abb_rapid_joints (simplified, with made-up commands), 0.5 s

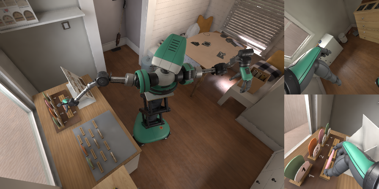R joints 34 110 -108 59 91 -37 138, -82 -903 149, 7 -42 -90, -94 -34 8, 49, tips 15 3 124, 15 90 125, 6 44 66, -10 41 59, -22 40 54. L joints 123 76 -59 100 93 -115 23, 342 392 592, 0 0 -100, -100 0 0, 96, tips 15 12 123, 21 -106 124, 4 -106 125, -13 -107 122, -28 -104 102. Torso joints 341. Base. Camera 748 -475 1268, -57 22 -79, 29 96 6
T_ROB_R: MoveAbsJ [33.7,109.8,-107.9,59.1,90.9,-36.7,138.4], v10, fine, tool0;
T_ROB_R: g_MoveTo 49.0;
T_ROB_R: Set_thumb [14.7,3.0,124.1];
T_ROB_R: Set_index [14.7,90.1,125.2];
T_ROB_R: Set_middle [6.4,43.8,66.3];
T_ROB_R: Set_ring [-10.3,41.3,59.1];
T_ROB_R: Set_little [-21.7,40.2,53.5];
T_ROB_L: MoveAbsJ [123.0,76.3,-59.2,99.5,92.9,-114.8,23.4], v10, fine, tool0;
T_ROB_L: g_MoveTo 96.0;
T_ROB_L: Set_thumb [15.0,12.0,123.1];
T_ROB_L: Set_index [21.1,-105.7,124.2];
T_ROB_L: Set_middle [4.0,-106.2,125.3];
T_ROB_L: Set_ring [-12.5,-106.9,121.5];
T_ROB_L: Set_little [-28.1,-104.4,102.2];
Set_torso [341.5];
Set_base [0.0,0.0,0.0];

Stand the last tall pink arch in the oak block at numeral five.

T_ROB_R: MoveAbsJ [34.0,107.3,-110.9,56.9,92.0,-34.9,139.3], v30, fine, tool0;
T_ROB_R: g_MoveTo 34.5;
T_ROB_R: Set_thumb [14.9,8.9,124.3];
T_ROB_R: Set_index [15.0,84.4,125.6];
T_ROB_R: Set_middle [6.4,43.9,66.2];
T_ROB_R: Set_ring [-10.5,41.6,58.9];
T_ROB_R: Set_little [-21.3,40.2,53.4];
Set_base [0.2,-0.1,0.0];
